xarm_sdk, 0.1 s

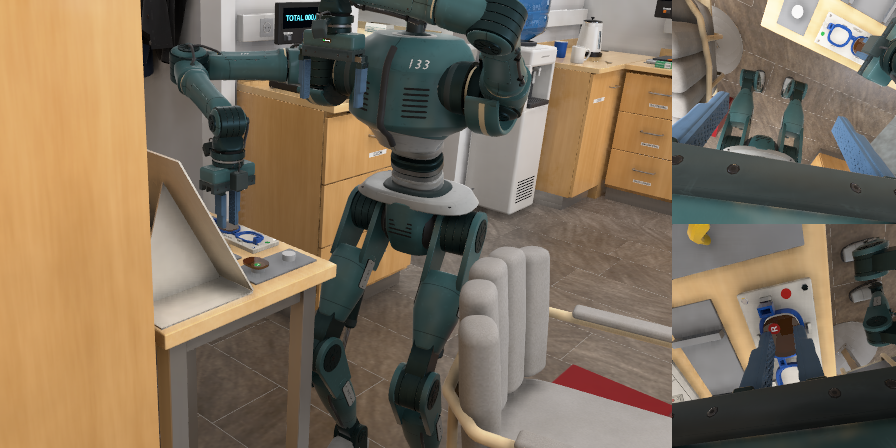R 432 -198 29, 0 -1 -100, -99 16 0, 22. L 352 -10 305, 0 0 -100, 0 -100 0, 110. Base. Camera 1508 704 564, -80 -48 -36, -53 85 5
right.set_servo_cartesian([432.2, -197.6, 29.4, -180.0, -0.4, -99.4])
right.set_gripper_position(167)
left.set_servo_cartesian([351.8, -9.5, 304.5, 179.9, 0.0, 0.0])
left.set_gripper_position(850)
base.move(0.0, 0.0, 0.0)

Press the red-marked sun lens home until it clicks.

right.set_servo_cartesian([433.3, -195.1, 35.9, -180.0, -0.4, -99.4])
right.set_gripper_position(399)
left.set_servo_cartesian([352.1, -9.7, 304.2, 179.9, 0.0, 0.0])
base.move(-0.1, -0.1, 0.0)
